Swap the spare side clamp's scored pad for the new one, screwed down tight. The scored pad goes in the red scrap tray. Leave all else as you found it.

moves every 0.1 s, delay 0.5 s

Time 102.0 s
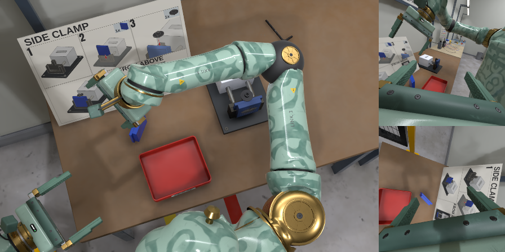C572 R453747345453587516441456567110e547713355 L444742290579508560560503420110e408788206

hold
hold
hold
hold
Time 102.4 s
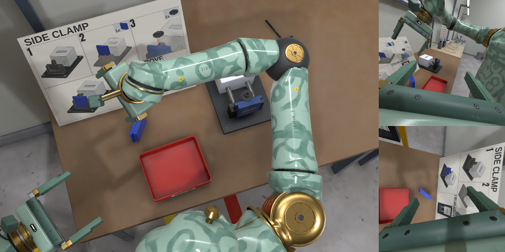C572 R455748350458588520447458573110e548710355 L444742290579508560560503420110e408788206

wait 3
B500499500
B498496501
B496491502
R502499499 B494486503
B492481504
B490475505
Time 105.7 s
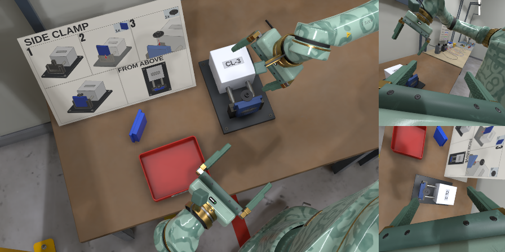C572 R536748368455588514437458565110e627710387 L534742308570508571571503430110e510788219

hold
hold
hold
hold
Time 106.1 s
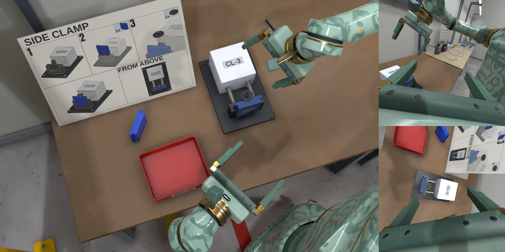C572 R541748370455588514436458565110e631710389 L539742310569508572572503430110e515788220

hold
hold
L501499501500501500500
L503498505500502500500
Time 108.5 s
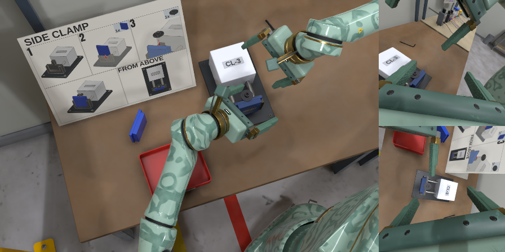C572 R540748370455588514436458565110e631710389 L536761352569551551566484426110e481739253

L454496502498489509500e499477495
L464495500499491506500e500481497
L476496500500494504500
L489497500
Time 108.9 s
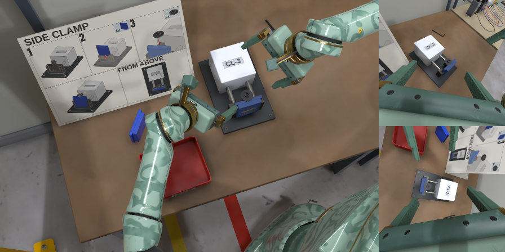C572 R540748370455588514436458565110e631710389 L509766357547566559582492443110e478723253

L498500499
hold
hold
hold
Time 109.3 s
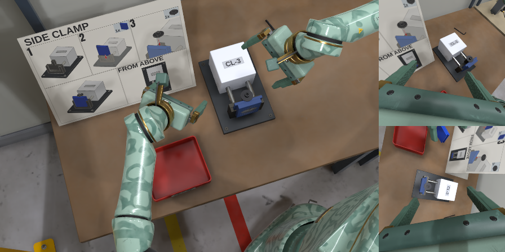C572 R540748370455588514436458565110e631710389 L493764358533570563589499454110e478715251

hold
hold
L501499500
hold
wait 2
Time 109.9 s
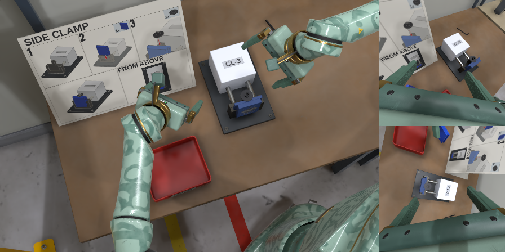C572 R540748370455588514436458565110e631710389 L493764358532570563589500455110e478715251

R500507499498502497460
R499517499496505493460
R497532498492509487460
R496544498490512481474
R496550497490513478500
R496550497491513479500
R497546497493511484500 L501499499
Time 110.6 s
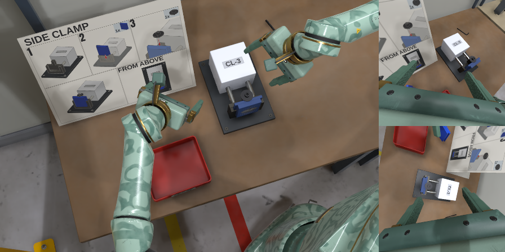C572 R540752370460591513437463568070e629711388 L493764358532570563589500455110e478715251

R499538498496507490500
R500525499499504496500
R501515500500501499500
R501506500
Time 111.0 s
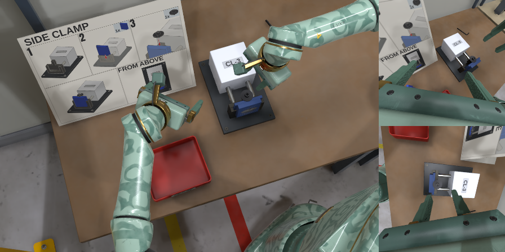C572 R538772369491599503444492582044e614716385 L493764358532571563589500455110e478715251

R500501500
hold
hold
hold
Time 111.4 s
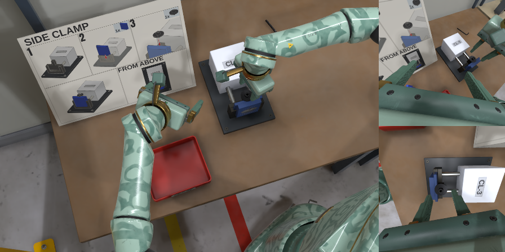C572 R538784368500600500449500586044e608723382 L493764358532570563589500455110e478715251

R500501499
R500502499
R500503499
R500504499
R500505498
R500505498
R500504499
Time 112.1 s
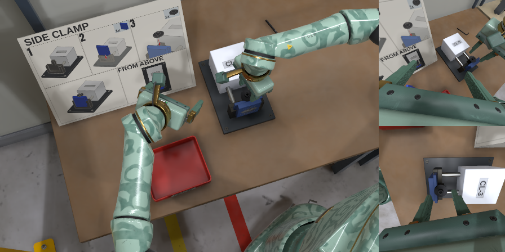C572 R538785368500600500449500586044e608723382 L493764358532570563589500455110e478715251

R501504499
R501504499
R501505500
R500505500
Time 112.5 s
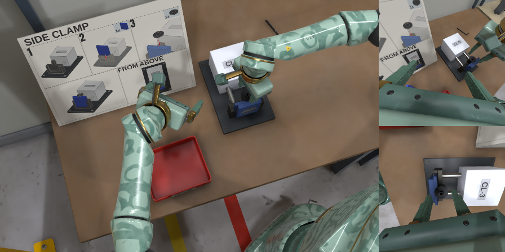C572 R537787368500600500449500586044e608724382 L493764358532570563589500455110e478715251

R500505500
R500505499
R501504499
R501503500
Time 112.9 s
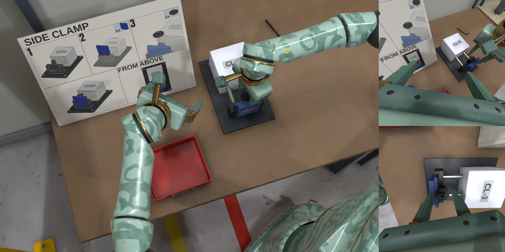C572 R537789368500600500449500586044e608726382 L493764358532570563589500455110e478715251

R501499500
hold
hold
hold
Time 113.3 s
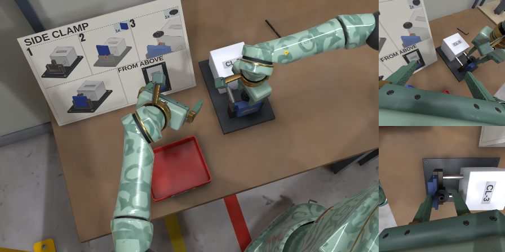C572 R537791368500600500449500586044e608727382 L493764358532570563589500455110e478715251

hold
hold
R500500500500500500493
hold
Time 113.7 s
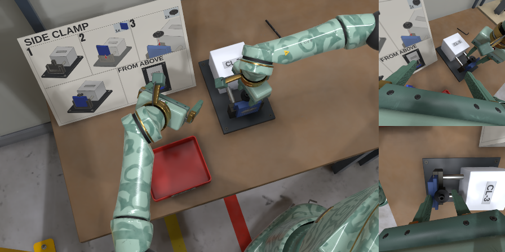C572 R538791368500600500449500586044e608727382 L493764358532570563589500455110e478715251

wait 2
R500499499500500500494
hold
R500499500
hold
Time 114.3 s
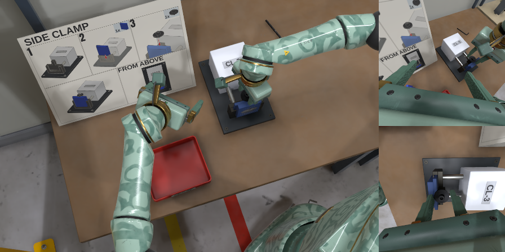C572 R537791368500600500449500586037e608727382 L493764358532570563589500455110e478715251

R500499500500500500490
R500499500500500500490
R500499500500500500490
hold
R500499500500496501500
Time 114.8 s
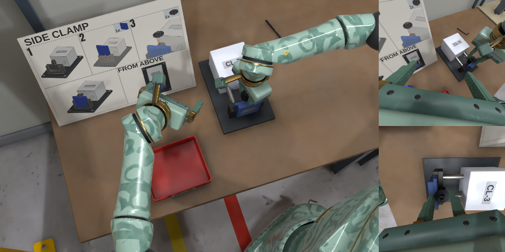C572 R538791368500600500449500586033e608727382 L493764358532570563589500455110e478715251

R500499500500489501500
R500499500500482500500
R500499500501478500500
R500499500500475500500
R500499500500472500500
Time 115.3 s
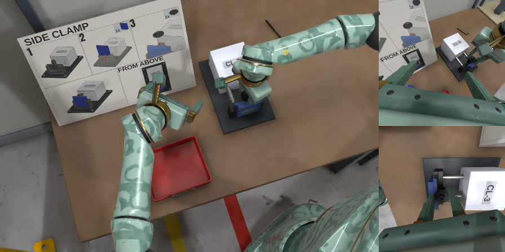C572 R537791368500600500448500585032e608727382 L493764358532570563589500455110e478715251

R500499500500470500500
R500499500500469500500
R500499500500466500500
R500499500500461500500
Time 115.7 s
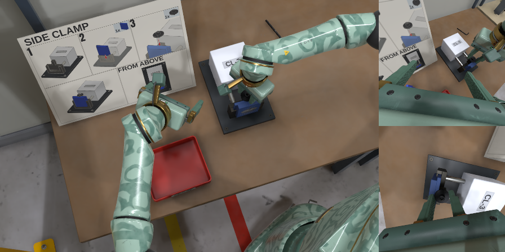C572 R537791368500600500425500566032e608725382 L493764358532570563589500455110e478715251

R500499500500456500500
R500499500501452500500
R500499500501448500500
R500499500500445500500
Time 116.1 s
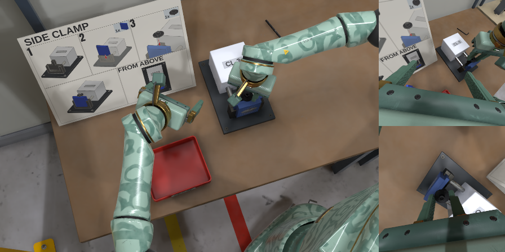C572 R538791368500600500403500525032e607723382 L493764358532570563589500455110e478715251

R500499500500443500500
R500499500500443500500
R500499500500442500500
R500499500500442500500
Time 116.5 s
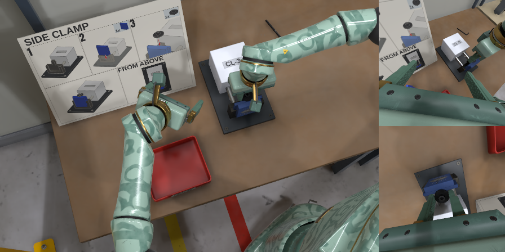C572 R538791368500600500410500457032e607720381 L493764358532570563589500455110e478715251

R500499500500443500500
R500499500500442500500
R500499500500442500500
R500499500500443500500
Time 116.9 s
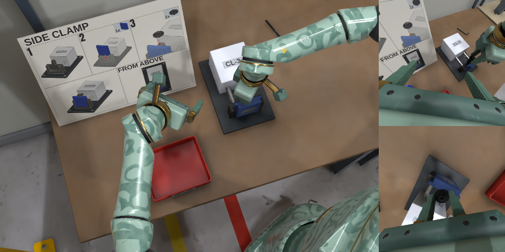C572 R538791368500600500473500404032e606717381 L493764358532570563589500455110e478715251

R500499500500442500500
R500499500500443500500
R500499500500442500500
R500499500500443500500
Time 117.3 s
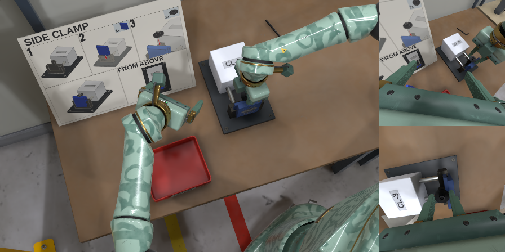C572 R538791368500600500554500416032e605714380 L493764358532570563589500455110e478715251

R500499500500443500500
R500499500500443499500
R500499500500455499500
R500499500500478500500
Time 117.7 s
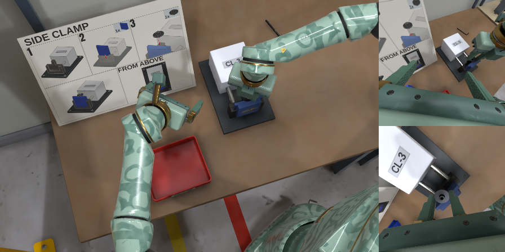C572 R538791368500600500599500486032e605712380 L493764358532570563589500455110e478715251

hold
hold
hold
hold
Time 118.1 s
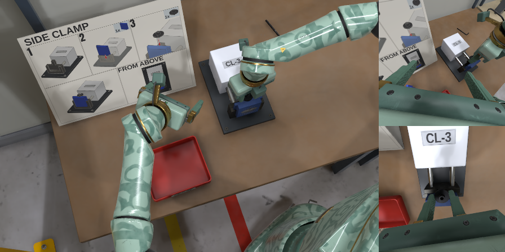C572 R538791368500600500581500559032e604710379 L493764358532570563589500455110e478715251

R500498500501525500510
R500498500501550500509
R500497500500560500500
R501498499500560500500
R501498499500561500500
R501498499500561500500
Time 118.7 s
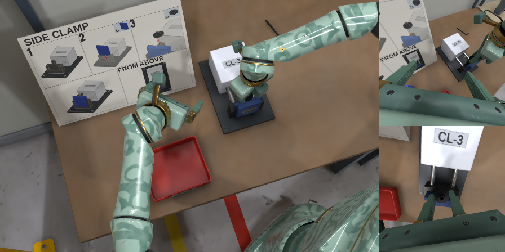C572 R538791368500600500580500560032e604710379 L493764358532570563589500455110e478715251

R501499499500561500500
R500499500501562500479
R500499500501561501500
R500500499500561501500
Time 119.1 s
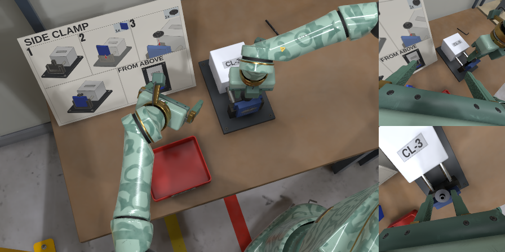C572 R537790368500600500597500478041e605711380 L493764358532570563589500455110e478715251

R501500499500561500500
R501499500500560500500
R500499500500561500500
R500500500500561500500
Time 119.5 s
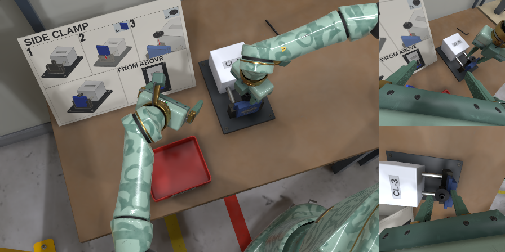C572 R537790368500600500543500409020e605713380 L493764358532570563589500455110e478715251

R500500500501561500500
R501500499501560500500
R501500499500561500500
R501499499500561500500
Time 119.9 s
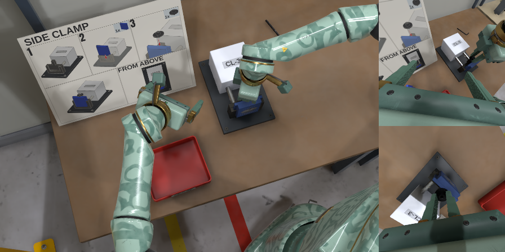C572 R537790368500600500456500410020e606716381 L493764358532570563589500455110e478715251

R500499500500561500500
R500500500500560500500
R501500500500561500500
R501500499500553500480
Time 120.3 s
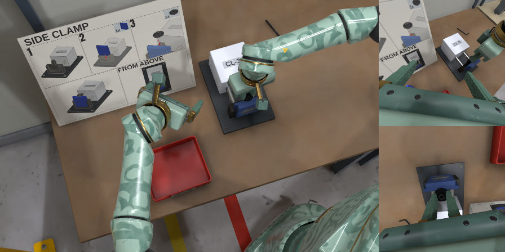C572 R537790368500600500402500478020e607720382 L493764358532570563589500455110e478715251

R500500499500511500500
R500499500500466500500
R500499500500443500500
R500499500500438500500
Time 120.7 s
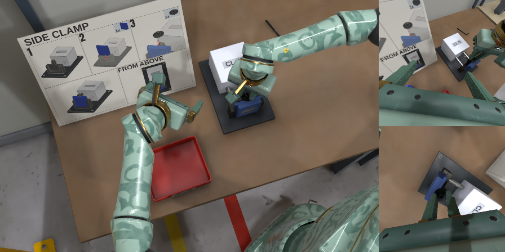C572 R537790368500600500423500563020e608724382 L493764358532570563589500455110e478715251

R500499500500439500500
R500499500500439500500
R500499500500439500500
R500499500500439500500
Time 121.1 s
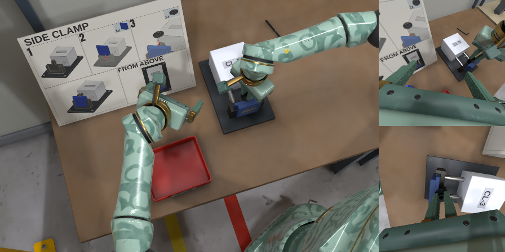C572 R538790368500600500421500561012e607723382 L493764358532570563589500455110e478715251

R500499500500439501500
R500499500500439501500
R500499500500439500500
R500499500500439500500
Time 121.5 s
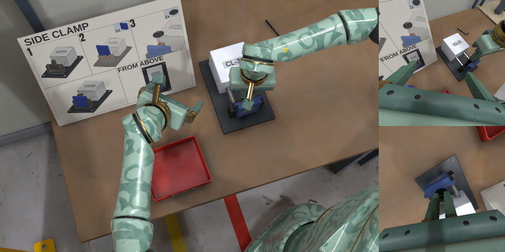C572 R538790368500600499403500476012e607719381 L493764358532570563589500455110e478715251

R500499500500439500500
R500499500500439500500
R500499500500439500500
R500499500500439500500
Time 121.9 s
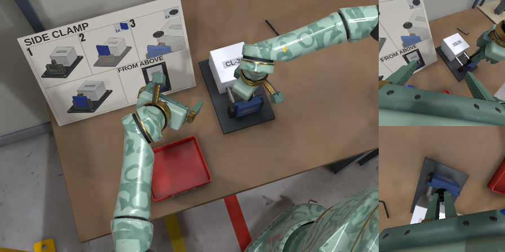C572 R538790368500600500459500409012e606715381 L493764358532570563589500455110e478715251

R500499500500439500500
R500499500500439500500
R500499500500439500500
R500499500500439500500
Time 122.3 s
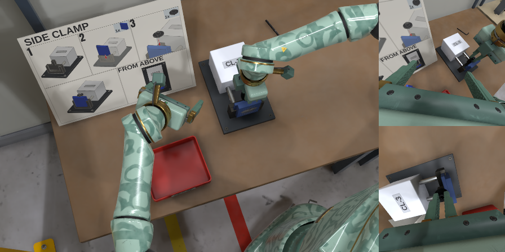C572 R538790368500600500546500411012e605713380 L493764358532570563589500455110e478715251

R500499500500439500500
R500499500500443500500
R500499500500464500500
R500499500500486500500
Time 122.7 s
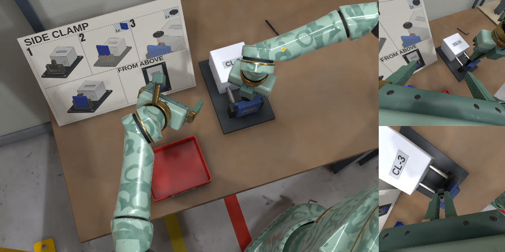C572 R538790368500600500598500480012e605710379 L493764358532570563589500455110e478715251

hold
hold
R500499500500525500510
R500499500500550500508
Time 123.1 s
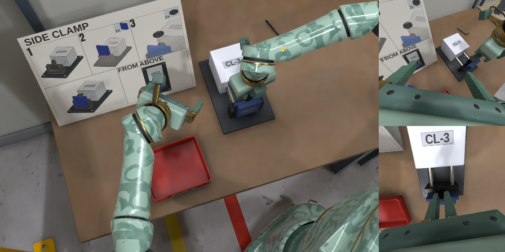C572 R538790368500600500580500560012e604709379 L493764358532570563589500455110e478715251

R500499500500560500500
R501500499500561500500
R501500499500562500500
R501499500500561500500
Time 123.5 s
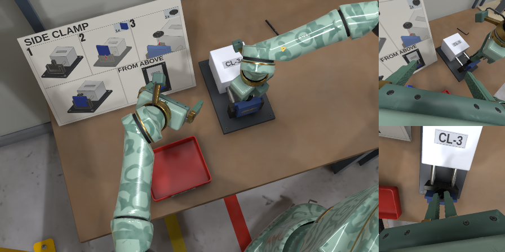C572 R538790368500600500579500561012e604709379 L493764358532570563589500455110e478715251

R500499500500560500500
R500500499501561500500
R500500499501561500500
R501499499500561501500
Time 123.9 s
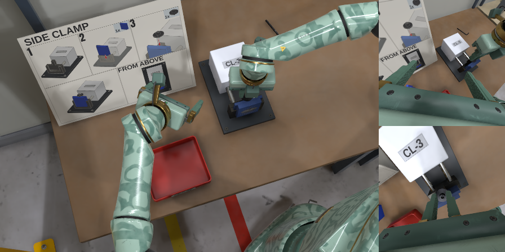C572 R538790368500600500597500477020e605711380 L493764358532570563589500455110e478715251

R501500500500561501500
R501500500500561500500
R500500500501561500500
R500499499500561500500
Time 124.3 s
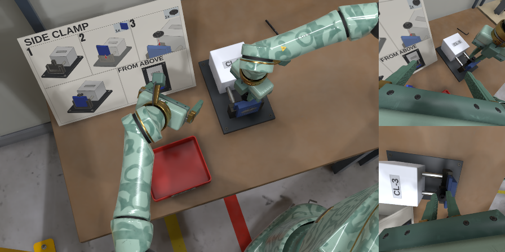C572 R537790368501600500543500410020e605713380 L493764358532570563589500455110e478715251

R501500499500561500500
R500499500500561500500
R500500500500561500500
R500500500500561500500
